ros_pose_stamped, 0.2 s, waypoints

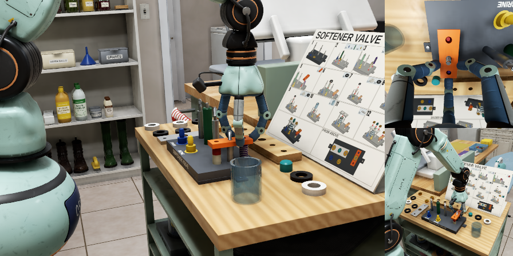R 425 -37 74, -2 -1 -100, 41 91 -2, 33, tips 0 -25 146, 21 12 146, -20 11 146. Base. Camera 174 -890 340, 16 95 -26, 98 -19 -5
pose: {position: {x: 0.4252, y: -0.0373, z: 0.0737}, orientation: {x: -0.207, y: -0.978, z: 0.006, w: 0.010}}
gripper: {position: 0.0326}
thumb: {thumb_x: 0.0000, thumb_y: -0.0251, thumb_z: 0.1456}
index: {index_x: 0.0211, index_y: 0.0122, index_z: 0.1455}
middle: {middle_x: -0.0204, middle_y: 0.0114, middle_z: 0.1455}
base: {forward: 0.0000, left: 0.0000, turn_left: 0.000}

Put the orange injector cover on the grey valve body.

pose: {position: {x: 0.4252, y: -0.0374, z: 0.0734}, orientation: {x: -0.209, y: -0.978, z: 0.006, w: 0.010}}
gripper: {position: 0.0314}
thumb: {thumb_x: 0.0000, thumb_y: -0.0261, thumb_z: 0.1456}
index: {index_x: 0.0221, index_y: 0.0132, index_z: 0.1455}
middle: {middle_x: -0.0214, middle_y: 0.0124, middle_z: 0.1455}
base: {forward: -0.0002, left: 0.0000, turn_left: 0.000}
